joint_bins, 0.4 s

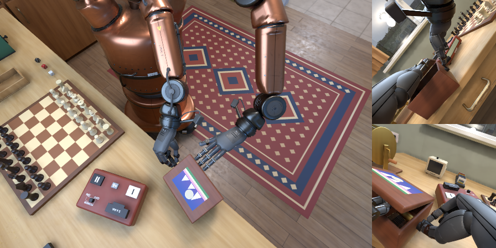R joints -62 93 -51 67 -23 23 131, 617 160 822, 43 30 -85, 69 -71 10, 1, tips 12 30 104, 13 50 106, 5 37 62, -8 34 55. L joints 39 58 12 72 48 50 -125, 586 288 816, 24 -32 -91, -56 73 -40, 23, tips 47 -88 62, 22 -120 82, 4 -126 89, -15 -121 82. Torso joints 70. Camera 787 212 1411, -46 -2 -89, 0 100 -2

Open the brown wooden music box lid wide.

128 128 128 128 128 128 128 0 128 128 128 128 127 127 128 128 128 128 128 128 112 115 129 132 127 121 147 73 128 128 128 128 127 128 128 128 128 128 128 128 128
